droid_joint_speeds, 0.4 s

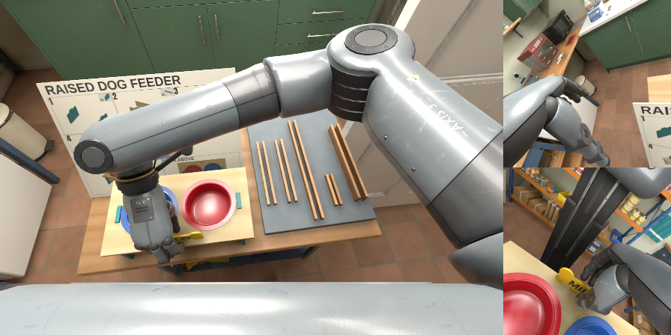R joints 89 6 -84 96 124 -80 -89, 243 153 128, -3 -6 -100, -99 -16 4, 21, tips 17 28 124, 25 66 125, 6 65 125, -13 40 67. L joints 32 134 -42 128 81 -53 79, 468 501 333, 0 0 -100, -71 -70 0, 96, tips 17 13 122, 29 -106 123, 6 -107 125, -18 -107 121. Torso joints 747. Base. Head 0 60. Camera 117 0 625, 50 0 -86, 0 -100 0

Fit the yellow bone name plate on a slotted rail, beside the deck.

[0.19, 0.23, 0.28, 0.22, 0.24, -0.16, 0.15, 0.78, 0.000, 0.000, 0.000, 0.000, 0.000, 0.000, 0.000, 0.000, 0.000, 0.000, 0.000, 0.000, 0.00, 0.00, 0.01, 0.00, 0.00, -0.01, 0.00, 0.00, 0.000, 0.000, 0.000, 0.000, 0.000, 0.000, 0.000, 0.000, 0.000, 0.000, 0.000, 0.000, -0.001, 0.000, 0.000, 0.000, 0.00, 0.00]
